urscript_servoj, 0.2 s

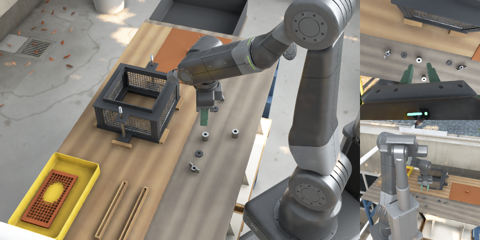R joints 67 19 106 0 54 -31, 140 -357 946, -1 0 -100, -58 -82 1, 36. Torso joints 418. Camera 689 357 1894, -37 -57 -73, -83 55 -1
servoj([1.1642, 0.3376, 1.8565, -0.0087, 0.9468, -0.5464])
rq_move(173)
set_torso([0.418])

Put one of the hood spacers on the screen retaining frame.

servoj([1.1668, 0.3795, 1.9063, -0.0084, 0.8552, -0.3521])
